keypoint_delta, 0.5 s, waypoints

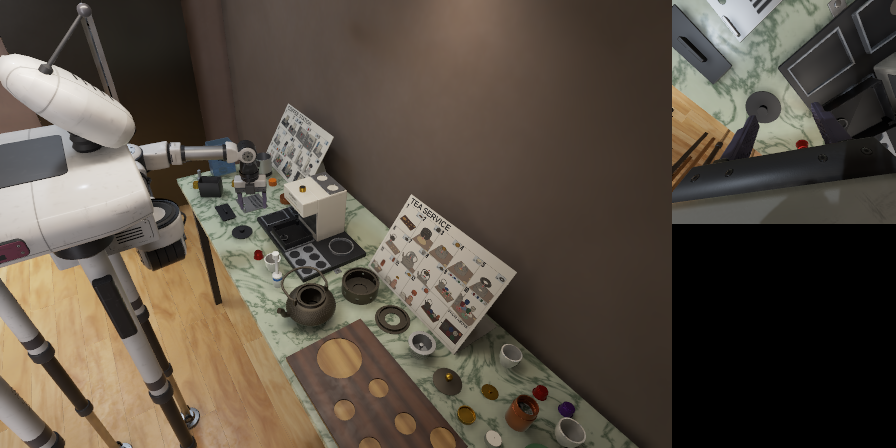R -278 847 1168, 1 100 -1, 99 -1 12, 74. Base. Camera 964, 3 62 78, 100 -4 0

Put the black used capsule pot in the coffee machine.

R417489575513500566483501440 B500500500
